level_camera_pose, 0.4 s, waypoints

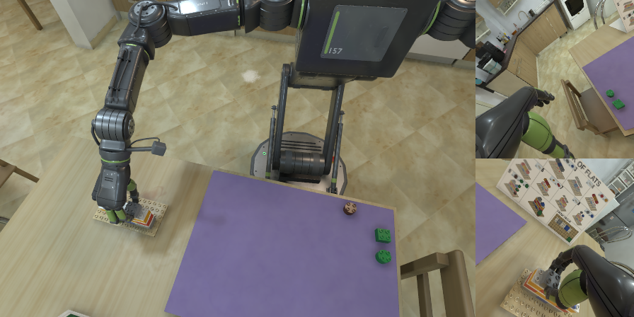R -273 632 254, 0 100 -1, -23 -1 -97, 26, tips 16 27 124, 23 68 126, 6 67 125, -10 43 56, -22 42 51. L 547 433 241, 0 100 0, 11 0 99, 96, tips 15 12 123, 21 -106 124, 4 -106 125, -13 -107 122, -28 -104 102. Base. Camera 738, -1 85 53, 100 1 0
R432658313500600499477499403026t500500500i500500500m500500500r500500500l500500500 L637608310500600500511500599096t500500500i500500500m500500500r500500500l500500500 B500500500

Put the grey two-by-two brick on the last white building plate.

R432662314500600499477499403011t502527490i499485495m499488496l501500500
